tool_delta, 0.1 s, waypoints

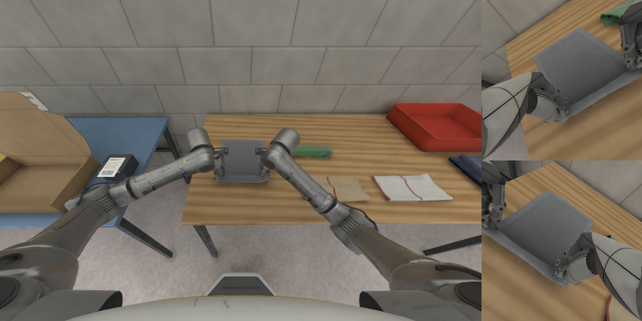R 99 581 431, -12 94 -31, -7 31 95, 0, tips 18 47 133, 26 53 135, 4 55 137, -11 51 131. L -89 581 433, 13 94 -31, -8 -31 -95, 0, tips 18 -49 134, 25 -56 136, 6 -59 135, -11 -51 131. Base. Head 0 49. Camera 644, 0 75 66, 100 0 0

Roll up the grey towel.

R499493509503500500500t504530484i493481490m502487493r500500500 L499508510497499500500t504468482i496520490m500510495r500499500 B500500500 E496499
